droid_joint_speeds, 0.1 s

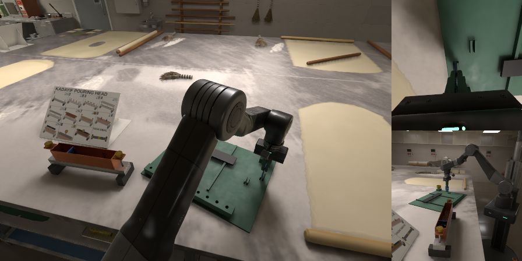R joints 86 57 55 0 68 -7, 37 -655 74, 0 0 -100, 98 19 0, 3. Torso joints 482. Base. Camera -113 -69 677, 53 -59 -61, -74 -67 0

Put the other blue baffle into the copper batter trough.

[-0.19, -0.39, 0.35, -0.01, -0.03, 0.10, 1.00, 0.000, 0.000, 0.000, 0.00]
